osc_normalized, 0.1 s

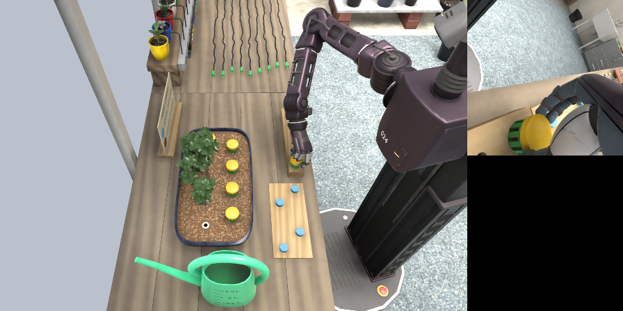R 270 -192 69, 25 7 -97, -26 97 0, 37, tips 13 13 104, 20 62 106, 6 63 105, -8 34 55, -18 33 50. Base. Camera 670 446 1060, -15 -58 -80, -97 26 -1

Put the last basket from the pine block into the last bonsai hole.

[0.000, 0.000, 0.000, 0.000, 0.000, 0.000, 0.50, 0.000, 0.027, -0.008, -0.003, -0.020, -0.006, 0.000, -0.016, -0.005, 0.000, 0.000, -0.008, 0.006, 0.003, -0.005, 0.000, 0.000, 0.000]
